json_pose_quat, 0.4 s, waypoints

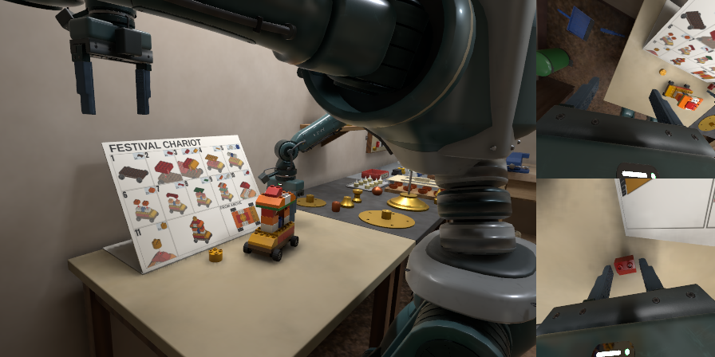R 474 -196 20, -1 0 -100, 100 2 -1, 47. L 423 332 344, 1 0 -100, 19 -98 0, 88. Base. Camera -106 585 346, 63 -75 -21, -76 -64 3
{"right": {"position": [0.474, -0.196, 0.020], "rotation": [0.003, -0.699, -0.715, 0.004], "gripper": 0.047}, "left": {"position": [0.423, 0.332, 0.344], "rotation": [0.000, -0.995, -0.097, -0.004], "gripper": 0.088}, "base": [0.000, 0.000, 0.000]}

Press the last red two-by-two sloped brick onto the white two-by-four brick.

{"right": {"position": [0.474, -0.196, 0.019], "rotation": [0.002, -0.700, -0.714, 0.003], "gripper": 0.007}, "left": {"rotation": [-0.001, -0.995, -0.097, -0.005]}}
